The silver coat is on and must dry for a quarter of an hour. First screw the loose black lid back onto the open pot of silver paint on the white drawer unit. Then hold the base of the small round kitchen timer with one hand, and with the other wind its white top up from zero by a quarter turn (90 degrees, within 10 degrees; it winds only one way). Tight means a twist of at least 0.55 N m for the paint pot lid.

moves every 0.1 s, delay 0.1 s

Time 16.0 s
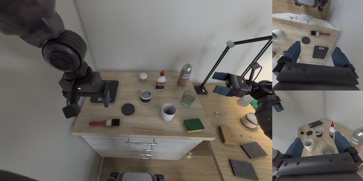C548 R592593345408507540540502592094e623600241 L461578305500600499400500505094e424454295

hold
R499500500 L512509501501500501500e515507511
R497501500 L531523503503500503500e533521529
R496502502500501501500 L544532504505501505500e538536541
R496502502 L548534505505501505500e540542540
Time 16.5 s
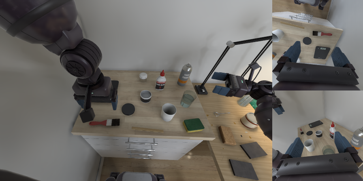C548 R591593345409507540540502592094e623600242 L470585306497600502400497505094e431458301

R494501501 L545535507506498504500e549539530
R493501500501501500500 L542537510507495503500e555537521
R491503501501502501500 L530538520507488501500e541536517
R488504502501502501500 L512539532508479498500e514539520
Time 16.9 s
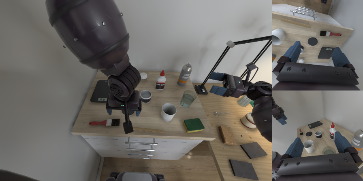C548 R588594345409506541542502591094e621602241 L489600309490599511400490500094e452475314

R484503503501502501500 L496539540509474495500e480549527
R483503503501502501500 L491539543509472493500e456558530
R486504502 L490538543508474490500e442564526
R489503502501501501500 L489538542507478487500
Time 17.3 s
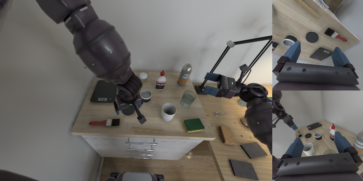C548 R582595347410504544544501590094e618605241 L489617326492598519407500462094e448496324

R492502501 L490541539501486487500e456554509
R496501500500501501500 L494545533493494490500e471552505
L498544527487499496500e491543503
L503536520485500502500
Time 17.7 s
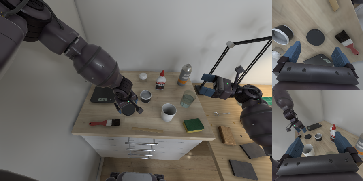C548 R579597347411503545545501589094e616606240 L487636341504599514416511446094e431520330

L505523512487500504500
L502510504
hold
hold
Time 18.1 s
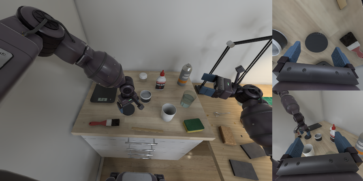C548 R579596347411503545545501589094e616606240 L488644345500600500416500446094e433531330

hold
hold
hold
L498517507
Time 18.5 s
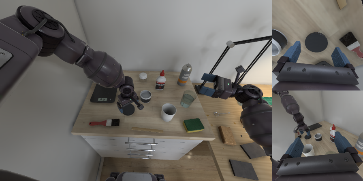C548 R579596347411503545545501589094e616606240 L487644345500600500416500446094e433531330

L496534512e507531499
R500501501 L497535509
L499523504
L500511500
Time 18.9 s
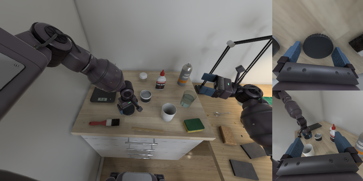C548 R579596347411503545545501589094e616606240 L487655348500600500416500446094e435540329

hold
hold
L500501500500500500460
L500501500500500500460
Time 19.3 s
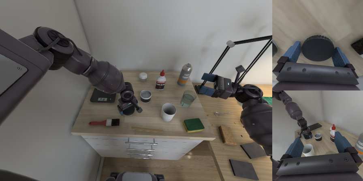C548 R579596347411503545545501589094e616606241 L486657348500600500416500446094e435542329

L500501500500500500460
hold
L500501500500500500490
L500501500500500500490
L500501500500500500490
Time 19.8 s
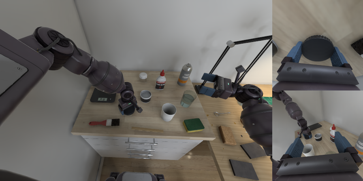C548 R579596347411503545545501589094e616606241 L486657348500600500416500446083e435543329

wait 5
R499500500 L501483501
R497501501 L504466503e497473503
R490502501501501501500 L514458511500498500500e503471503
R483504503501502502500 L524463518500495500500e510481501
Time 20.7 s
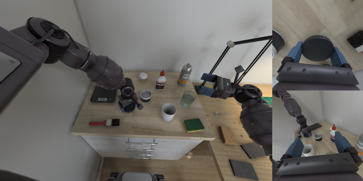C548 R578596347411503545546501589094e616606241 L488648349500600500416500445083e434537330

R477507504501503502500 L534473526500494500500e521496501
R473506506501504503500 L539483531500493500500e530507500
R471507505501504503500 L541489532500493499500e534513498
R472507505501503503500 L540491531501493499500
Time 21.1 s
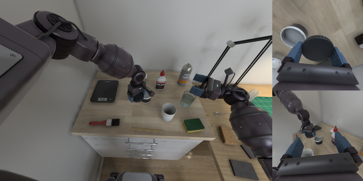C548 R568598349413498550550502587094e610610241 L503637360499600499422499438083e442533330

R477505504501503503500 L532496526501494500500
R484504503501502502500 L523503519500496500500
R491502501 L512503510
L504502503501499500500
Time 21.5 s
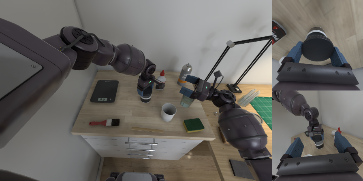C548 R559601351415495553553502585094e604614241 L515636370500600499427499432083e456542328

L500500501
hold
hold
hold
L500512499
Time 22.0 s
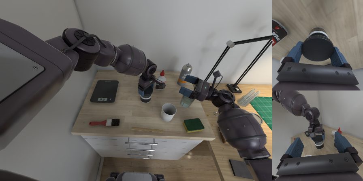C548 R559601351415495553553502585094e603615241 L516636370500600500427500432083e457542327

L501524498
L501524498
L500516500
L500513500
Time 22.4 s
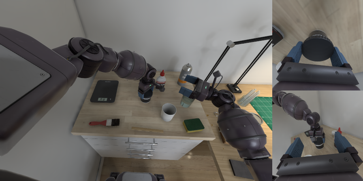C548 R559601351415495553553502585094e603614241 L516644370500600500427500431083e459549326

L500513500
L500509500
hold
hold
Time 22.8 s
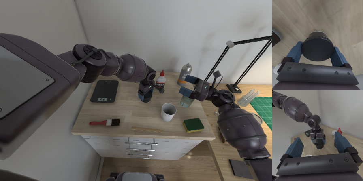C548 R559601351415495553553501585094e604615242 L516647371500600500427500431083e460552325

L500509499500522500500e502505498
L500509499500543500500e501507498
L500509499500552500500e499508498
L499509499500553500500e499508499
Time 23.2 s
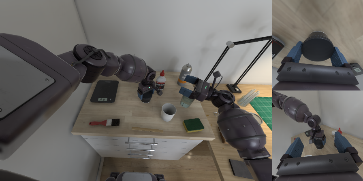C548 R559601351415495553553502585094e603615242 L516647371500600500410500456083e460553325

L499509499500553500500
L499509499500553501500
L498509499500553501500
L498508499500553501500e501507499
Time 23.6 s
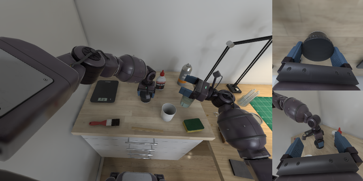C548 R559601351415495553553502585094e603615241 L516647371500600500405500531083e459554325

L498508499500553501500e500505498
L498508499500554501500e500506498
R500501501 L498508500500553501500e499507497
L498508500501553501500e499506498
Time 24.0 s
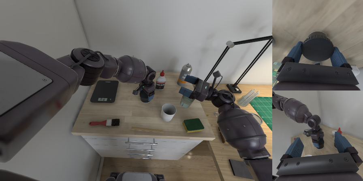C548 R559601351415495553553502585094e603615241 L516647370501600500454501589083e458555325

L498508500501553501500e499505498
L498508500501553501500e499506498
L498508500501553501500e499506498
L498507500501553501500e498505498
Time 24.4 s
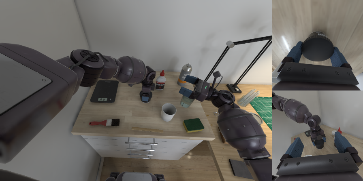C548 R559601351415495553553502585094e603615241 L517647370501600499529501596083e458556324

L498507501501553501500e500505498
L498507501501553500500e499505499
L498507500501553500500e500505500
L499507500501550500500e499505499
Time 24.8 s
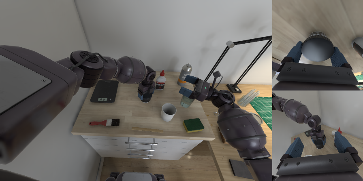C548 R559601351415495553553502585094e603615241 L516647370500600500588500548083e458557324

L499507500500532500500e500505498
L499507500500512500500
hold
L499507500500501500500
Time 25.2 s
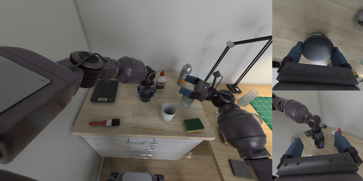C548 R559601351415495553553502585094e603615241 L516647370500600500600500503083e457557324

hold
R499501501 L499505500500500500500
R493502502501501501500 L499495499500496500500
R485503503502502502500 L500483499500491500500
R480504502502502502500 L503466499500487499500
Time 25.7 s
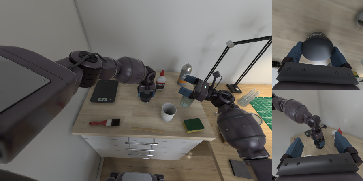C548 R558601351415494553553501585094e602615241 L516647370500600500600500504083e456556324

R479504501502502502500 L506455496500484500500e490465509
R481505502502501502500 L510450494500484500500e495461509
R484504502501501502500 L513451492500485500500e497462506
R487504502501502501500 L514451491499486500500
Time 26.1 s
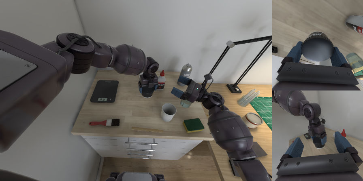C548 R549603352417490555555501583094e596618241 L518630369500600501597500526083e453543328

R488504501501502501500 L515451490499486500500
R489504502501501501500 L515452491500486500500
R489503502501501501500 L515454491500486500500e505469500
R491503502 L514460492500488500500e504472498
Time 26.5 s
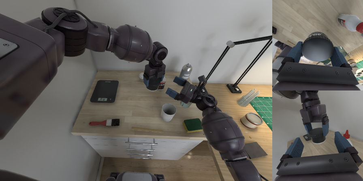C548 R544605353418487556557500582094e591620242 L524609365500600500589500546083e452529329

R493502500501501501500 L511468494500491500500e504479498
R496501500 L505483497e502489499
hold
L500500500
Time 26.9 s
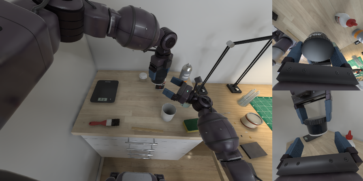C548 R541605354419486557558500582094e588621242 L529595362500600500582500557083e454520329

hold
hold
hold
R487498510
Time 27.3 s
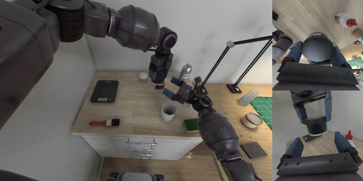C548 R541605354419486557558500581094e588621242 L529596362500600500582500557083e454520329

R474495519
R470494521
R474496518 L499500500
R480496513
